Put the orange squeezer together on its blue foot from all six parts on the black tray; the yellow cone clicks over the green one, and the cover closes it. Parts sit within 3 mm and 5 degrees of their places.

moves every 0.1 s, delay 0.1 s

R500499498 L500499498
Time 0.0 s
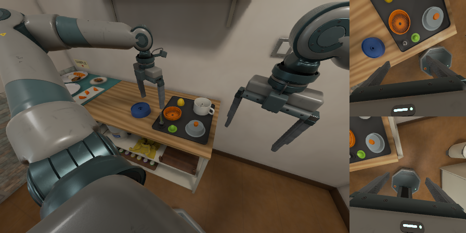C544 R561577304500600500575500434128e629524255 L475590365500600500575500434128e393517343

B505499498
B516496493
B530493486
B540490481
B543490480
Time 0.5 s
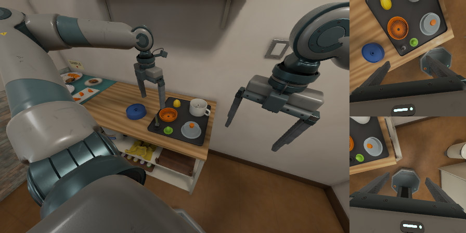C544 R562577304501600500575500434128e629524256 L476589366501600500575500434128e392517342

B539491482
B528493487
hold
hold
hold
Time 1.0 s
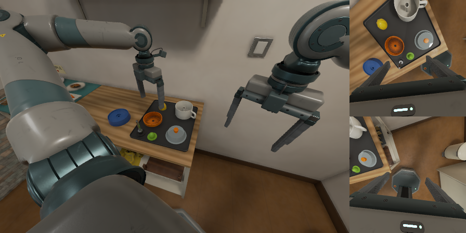C544 R560577303500600499575500434128e628523254 L474590364500600500575500434128e391517342

L499499499
hold
hold
hold
hold
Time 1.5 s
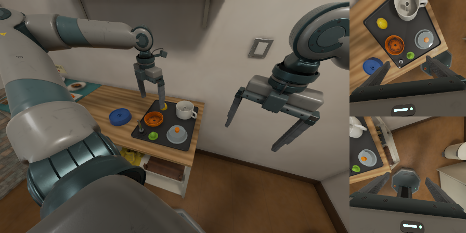C544 R561577304500600499575500434128e629524255 L475590365500600500575500434128e393517343

hold
hold
hold
hold
L489507497500500500460
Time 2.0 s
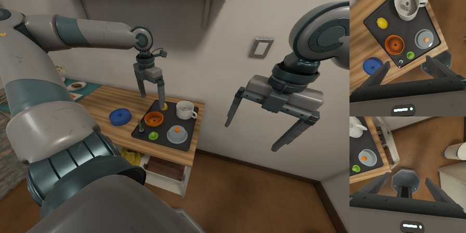C544 R561577304500600500575500434128e629524255 L475590365500600500575500434128e393517343

L479516495500500500460
L473521494500500500460
L475521494501500500460e477547495
L478519494501500501460e482527491
L479518494500500501486e485504485
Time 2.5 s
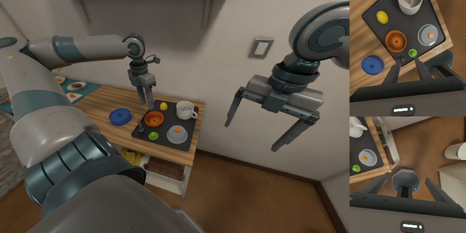C544 R561577304500600500575500434128e630524255 L467596364501600500575499434040e386532342

L475522493e485477475
L468531492500500501500e485464468
L465536492e486467468
L471536493
L482527495
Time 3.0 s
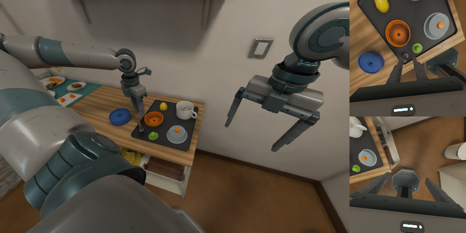C544 R561577304500600500575500434128e630524255 L455608362500600500575500434036e379524332

R500499499 L491516497
hold
hold
hold
hold
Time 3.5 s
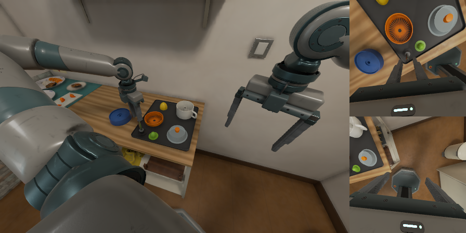C544 R561577304500600500575500434128e629524255 L452614361500600500575500434036e377522328

hold
hold
hold
L501498498
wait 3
L499506499500502500500
L499514500500503500500
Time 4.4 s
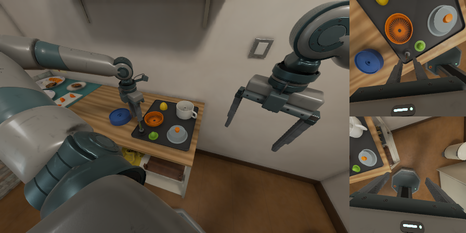C544 R561577304500600500575500434128e629524255 L452614361500600500575500434036e378522328

L499526500500503500500
L499532500
L499533499
L500527499
L500516499
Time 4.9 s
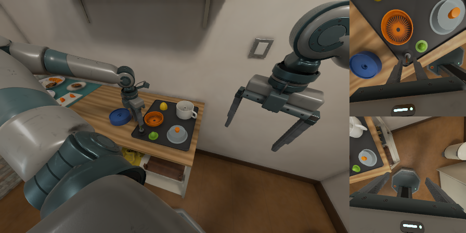C544 R561577304500600500575500434128e629524255 L452624361500600500573500432036e378526331

hold
hold
L500499498500500500464
hold
hold
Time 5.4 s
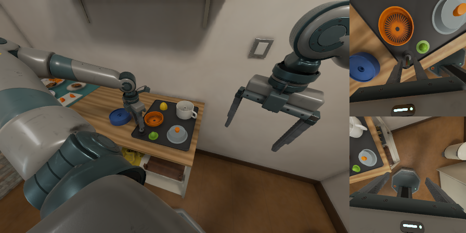C544 R561577304500600500575500434128e629524255 L452628361500600500573500432028e379528333

hold
hold
hold
L500488499
L498477501
L489469508501497500500
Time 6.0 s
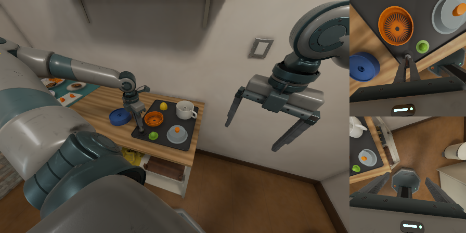C544 R561577304500600500575500434128e630524255 L452627361500600500573500432012e379528333

L478468516500495500500
L465472527500491500500
L457476535500489500500
L451481540501488500500
L449485541501488500500
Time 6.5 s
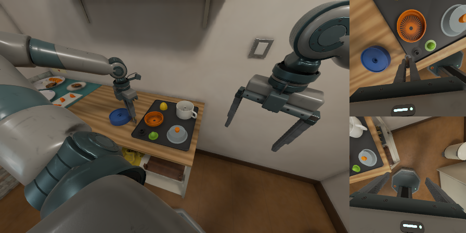C544 R561577304500600500575500434128e629524255 L440616371500600499580499439012e377518325

L447488541501488501500
L447491541501487501500
L448494541501487501500
L450499540501488501500
L459505533501490501500
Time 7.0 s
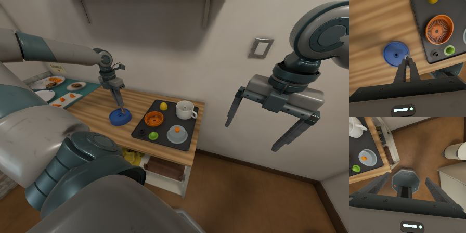C544 R561577304500600500575500434128e630524255 L421612387501600500588499453012e375516321

L469509523501493501500
L482508512
hold
hold
hold
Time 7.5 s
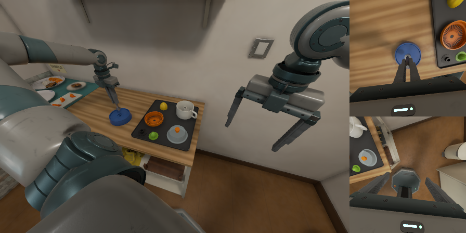C544 R561577304500600500575500434128e630524255 L409615397500600500592500462012e375519323

hold
L499505498500499500500
L498512497499498500500
L498520496
L499523497
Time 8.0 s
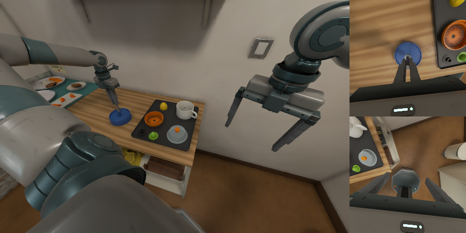C544 R561577304500600500575500434128e630524255 L408618397500600500593500463012e375520323

L500521498
L500516499
L500512499
L500510498
L500514498
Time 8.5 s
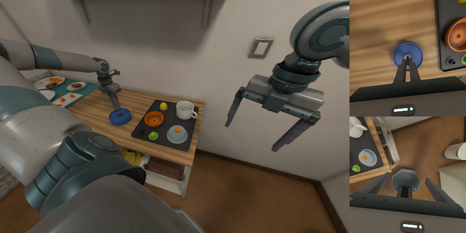C544 R561577304500600500575500434128e630524256 L408625397500600500593500463012e375523326

L500518499500500500500
hold
L499518499
hold
hold
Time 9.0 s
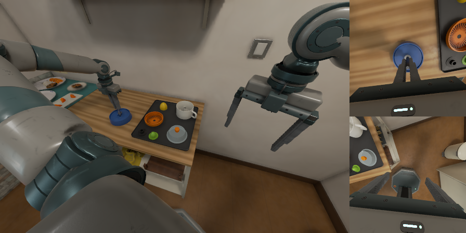C544 R561577304500600500575500434128e629524257 L408626398500600501593500464012e375523327

hold
L499504498
L499495497
L499493494
L499491491
L500491491
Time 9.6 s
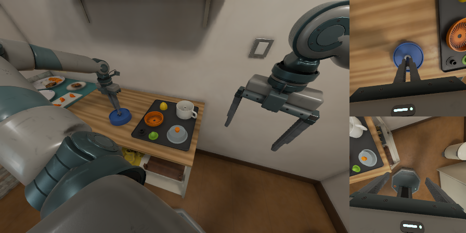C544 R561577304500600499575500434128e630523255 L408625396500600500593500464012e376522325

hold
L500497497
hold
hold
hold
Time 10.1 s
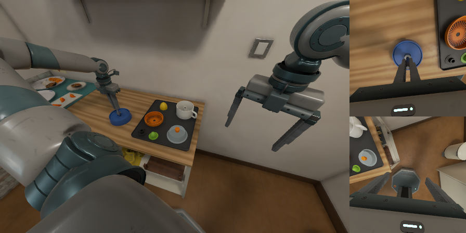C544 R561577304500600500575500434128e630523255 L408624394500600500593500464012e375521324

hold
hold
L500498498
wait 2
L499502499
L499506499
